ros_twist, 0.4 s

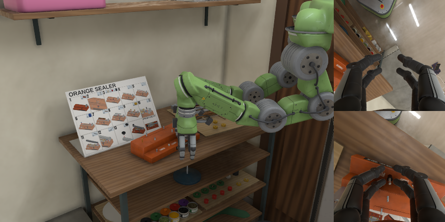R 532 79 63, 0 0 -100, 1 100 0, 17, tips 18 -17 146, 18 17 147, -18 16 147, -18 -16 147. L 423 361 144, 0 0 -100, -43 90 0, 35, tips 18 25 147, 18 -25 147, -18 -25 147, -18 25 147. Base. Camera 94 1296 716, 37 -85 -38, -92 -39 -1

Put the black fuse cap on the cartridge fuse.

right_twist: {linear: {x: -0.035, y: -0.144, z: 0.075}, angular: {x: 0.00, y: -0.01, z: -0.06}}
right_gripper: {position: 0.027}
right_thumb: {thumb_x: 0.000, thumb_y: -0.012, thumb_z: 0.000}
right_index: {index_x: 0.000, index_y: 0.012, index_z: 0.000}
right_middle: {middle_x: 0.000, middle_y: 0.015, middle_z: 0.000}
right_ring: {ring_x: 0.000, ring_y: -0.012, ring_z: 0.000}
left_twist: {linear: {x: 0.001, y: 0.001, z: -0.001}, angular: {x: 0.00, y: 0.00, z: 0.00}}
left_gripper: {position: 0.035}
left_thumb: {thumb_x: 0.000, thumb_y: 0.000, thumb_z: 0.000}
left_index: {index_x: 0.000, index_y: 0.000, index_z: 0.000}
left_middle: {middle_x: 0.000, middle_y: 0.000, middle_z: 0.000}
left_ring: {ring_x: 0.000, ring_y: 0.000, ring_z: 0.000}
cmd_vel: {linear: {x: 0.000, y: 0.000}, angular: {z: 0.000}}
